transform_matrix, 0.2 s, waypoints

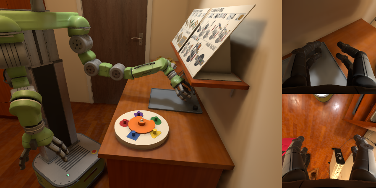R 417 -322 26, 0 0 -100, 70 71 0, 126, tips 18 -74 147, 18 74 147, -18 74 147, -18 -74 147. L 776 375 108, 79 -11 -60, -13 -99 0, 42, tips 18 29 147, 18 -29 147, -18 -29 147, -18 28 147. Base. Camera 946 -510 551, -44 77 -46, 86 51 3
right matrix: -0.712 0.702 0.002 0.417 0.702 0.712 -0.001 -0.322 -0.002 0.001 -1.000 0.026; gripper: 0.126; thumb: 0.018 -0.074 0.147; index: 0.018 0.074 0.147; middle: -0.018 0.074 0.147; ring: -0.018 -0.074 0.147
left matrix: 0.595 -0.131 0.793 0.776 -0.076 -0.991 -0.106 0.375 0.800 0.002 -0.599 0.108; gripper: 0.042; thumb: 0.018 0.029 0.147; index: 0.018 -0.029 0.147; middle: -0.018 -0.029 0.147; ring: -0.018 0.028 0.147
base: 0.000 0.000 0.000

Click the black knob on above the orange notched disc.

left matrix: 0.564 -0.101 0.820 0.807 -0.054 -0.995 -0.086 0.407 0.824 0.004 -0.566 0.093; ring: -0.018 0.029 0.147
